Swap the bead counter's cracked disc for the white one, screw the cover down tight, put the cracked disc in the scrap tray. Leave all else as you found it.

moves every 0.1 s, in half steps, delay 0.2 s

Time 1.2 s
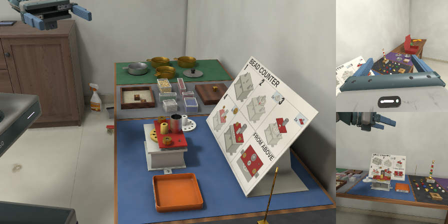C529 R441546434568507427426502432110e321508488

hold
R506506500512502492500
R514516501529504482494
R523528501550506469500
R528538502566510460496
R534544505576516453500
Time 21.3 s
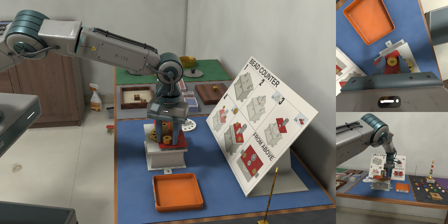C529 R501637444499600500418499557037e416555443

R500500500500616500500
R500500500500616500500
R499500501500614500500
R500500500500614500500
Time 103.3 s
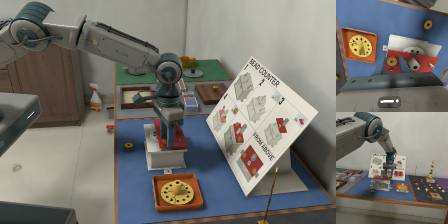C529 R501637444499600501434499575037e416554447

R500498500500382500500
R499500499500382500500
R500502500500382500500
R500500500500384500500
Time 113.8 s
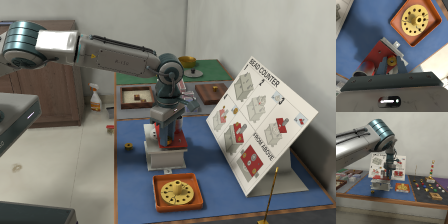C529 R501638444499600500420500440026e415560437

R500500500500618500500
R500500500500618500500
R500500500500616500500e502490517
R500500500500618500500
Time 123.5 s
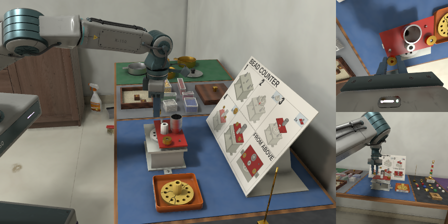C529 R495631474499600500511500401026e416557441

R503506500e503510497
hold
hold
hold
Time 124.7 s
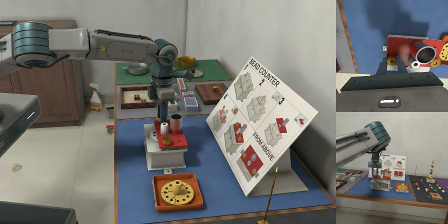C529 R496637475499600500529500404026e418562440

hold
R500502500500544500500
R500502500500590500500
R500502500500616500500e498480515
R500502500500618500500
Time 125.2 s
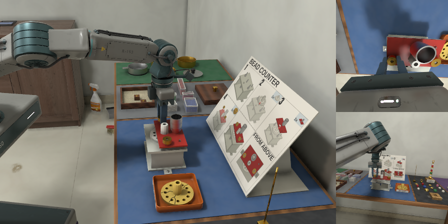C529 R496637475499600500500500400026e418560442

R500502500500618500500
R500502500500618500500
R500502500500618500500e499482520
R500502500500618500500
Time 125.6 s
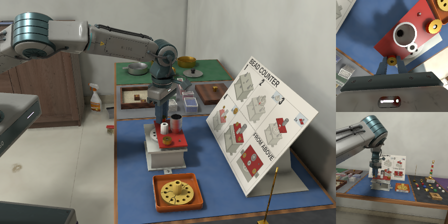C529 R496637475499600501434500425026e417555446

R500502500500618500500
R500502500499618501500
R500502500499616501500
R500502500500616500500e499486523
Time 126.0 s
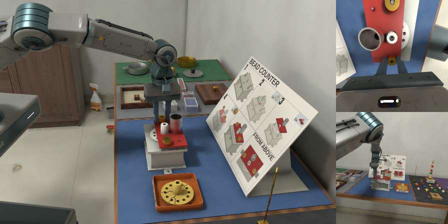C529 R496637475499600501400499498026e416551450

R500502500500618500500
R500502500500618500500
R500502500500618500500
R500502500500618500500
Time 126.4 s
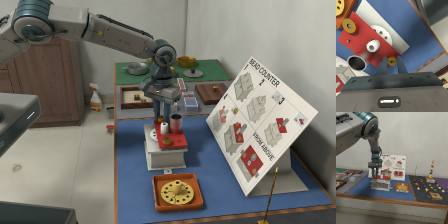C529 R496637475500600501438499579026e416548456

R500502500500618500500
R500502500500616500500e501492526
R500502500500616500500
R500502500500618500500
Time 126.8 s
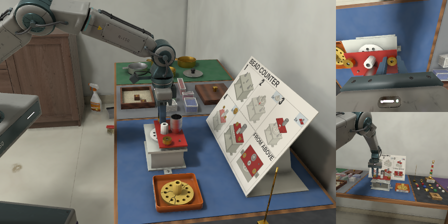C529 R496637475500600500506500600026e416545462

R500502500500618500500
R500500500500618500500
R500500500500618500500
R500500500500618500500
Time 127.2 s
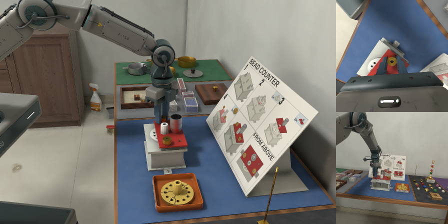C529 R496637475499600500583501555026e416544469

R500500500500616500500
R500498500500616500500e500496524
R500498500500618500500
R500498500500618500500
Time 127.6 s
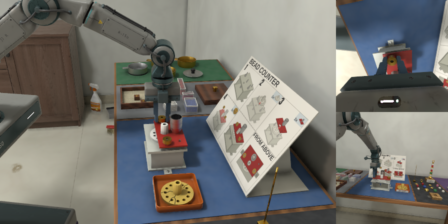C529 R496637475499600500597501477026e416543475

R500498500500618500500
R500496500500616500500
R500496500500616500500
R500496500500610500500e501504540
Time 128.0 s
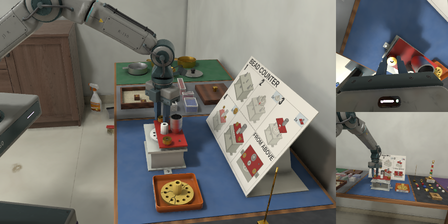C529 R496637475498600500557501418026e416543481

R500496500500572500500
R500496500499530499500
hold
hold
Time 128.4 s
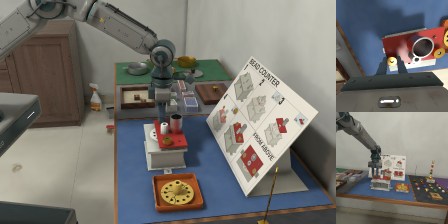C529 R496637475498600500498500400026e416544487

R500496500500500500511
hold
hold
hold
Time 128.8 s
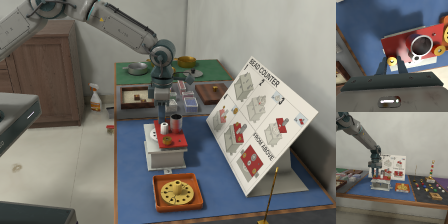C529 R496637475499600500498500400037e416544487

R500500500500492500500
R500500500500454500500
R500500500500412500500
R499502499500388500500
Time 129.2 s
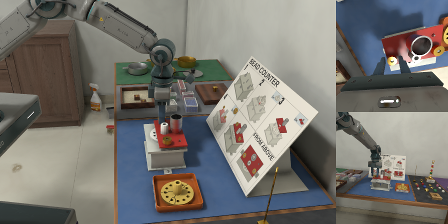C529 R496637475499600500510500400037e416544486

R499500499500382500500
R500500500500382500500
R500500500500382500500
R500500500501382501500
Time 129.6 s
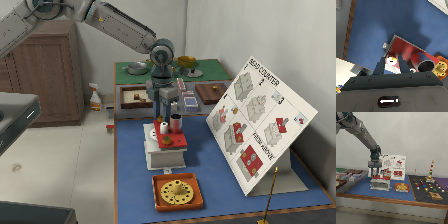C529 R496637475499600500578501438037e416543480

R499500499501382501500
R500500500500384500500
R500500500500384500500
R500500500500382500500e499506463
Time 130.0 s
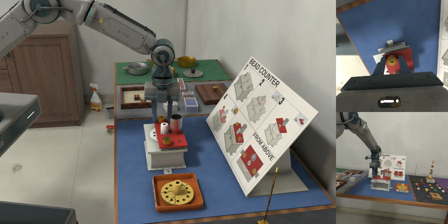C529 R496637475499600500597501525037e416543474

R499500499501382501500
R499500499501384501500
R501500501500384500500
R500502500500382500500
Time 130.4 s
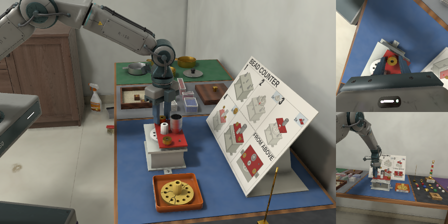C529 R496637475499600500556501583037e416544467

R500502500500382500500
R500500500501382501500
R499500501501384501500
R500500500500384500500e502514463
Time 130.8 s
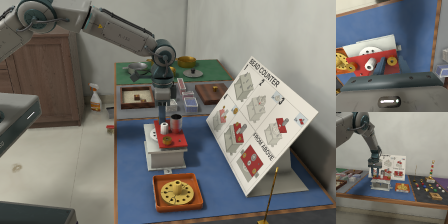C529 R496637475499600500477500597037e416546462

R500500500500382500500
R500500500500382500500
R500502500500382500500
R500500500500384500500
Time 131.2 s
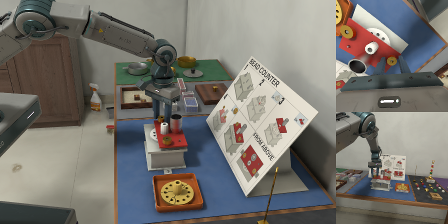C529 R496637475499600500408499540037e416549455

R499500499500384500500
R500500500500382500500
R500500500500382500500
R500502500501382501500e503526470
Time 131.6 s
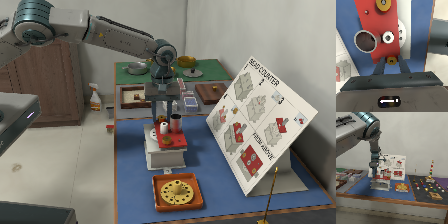C529 R496637475499600500405499469037e416552450

R500502500500384500500
R500500500500382500500
R500498500500382500500
R500502500501382501500
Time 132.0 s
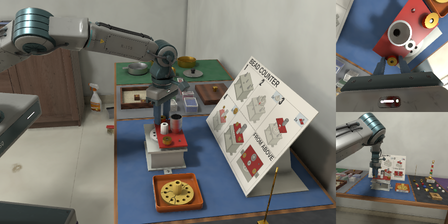C529 R496637475499600500458499409037e417556445

R500502497500392500500e503524476
R500500500500428500500
hold
hold
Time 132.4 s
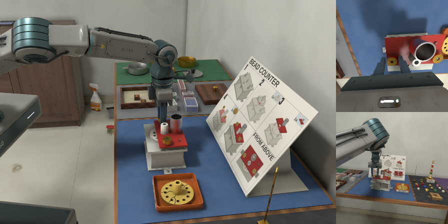C529 R497637475499600500529500404037e418560441

R499500501500500500478
hold
hold
hold
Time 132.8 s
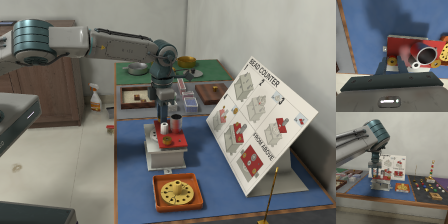C529 R496637475499600500530500405025e418560441

R500500500500508500500
R500500500500546500500
R500500500500588500500
R500500500500612500500
R500500500500618500500
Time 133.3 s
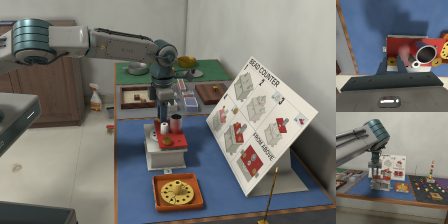C529 R496637475499600500500500400025e417559443

R500500500500618500500e495480518
R500500500500618500500
R499500501500618500500
R499500501500618500500
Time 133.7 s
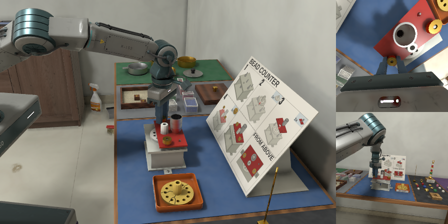C529 R496637475499600500434499425025e417554447

R499500501500616500500
R500500500500616500500e497484524
R500500500500618500500
R500500500500618500500
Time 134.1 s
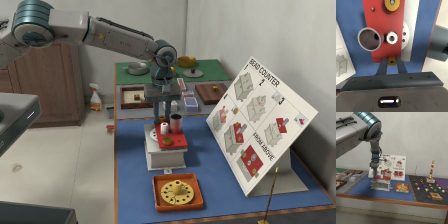C529 R496637475499600501400499497025e416550452

R500500500499618501500
R500500500499618501500
R500500500500618500500e499488525
R500500500500618500500
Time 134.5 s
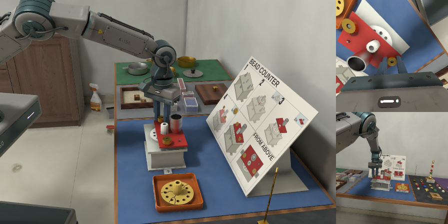C529 R496637475499600500438499579025e416547458

R501500501500616500500
R500500500500616500500
R500500500500618500500
R500500500500618500500
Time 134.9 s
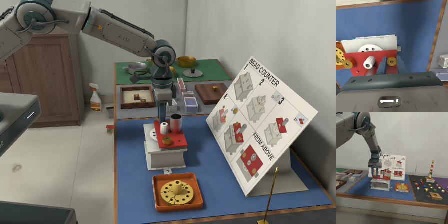C529 R496637475499600500515500599025e416545464

R500500500500618500500
R500500500500618500500e501496526
R500500500500618500500
R500500500500616500500
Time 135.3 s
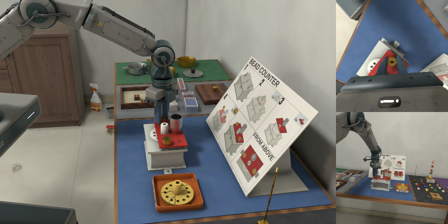C529 R496638475499600500583500555025e416543471

R500500500500616500500
R500500500500618500500
R500500500500618500500
R500500500499618501500
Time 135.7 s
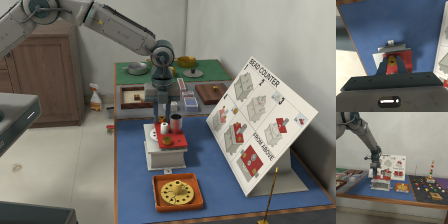C529 R496638475499600501597501477025e416543477

R500500500499618501500
R500500500500618500500
R500500500500616500500e500504524
R500500500500610500500
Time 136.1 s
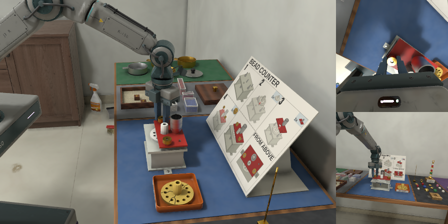C529 R496638475499600500557501418025e416543484

R500500500500572500500
Re502502517
R500500500500504500500
hold
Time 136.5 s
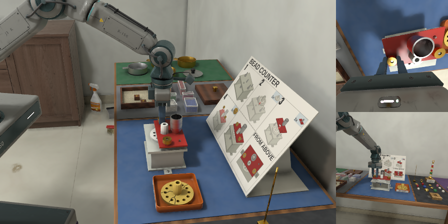C529 R496638475499600500499500400025e416544488

hold
R500500500500500500512
hold
hold
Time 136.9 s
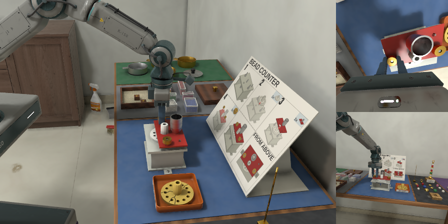C529 R496638475499600500498500400037e417544488

hold
R499500499500474500500
R500500500500432500500
R500500500500398500500
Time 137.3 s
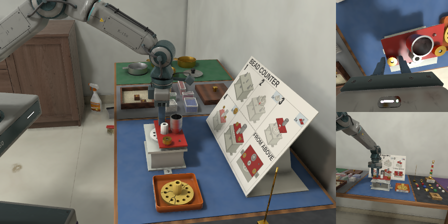C529 R496638475499600500504500400037e417544488

R500500500500384500500
R499500499500382500500
R499500499500382500500
R500500500500382500500
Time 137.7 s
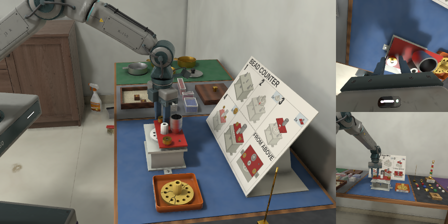C529 R496638475499600500572501430037e416543482

R501498501500382500500
R500498500500384500500e499502463
R500500500500384500500
R499500499500384500500
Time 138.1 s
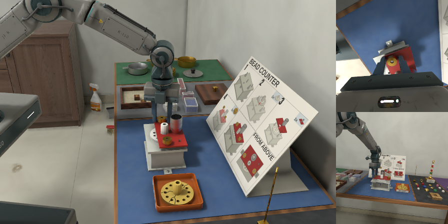C529 R496638475499600500600501505037e416543476

R500500500500382500500
R500500500500382500500
R500500500501382501500
R500500500500384500500
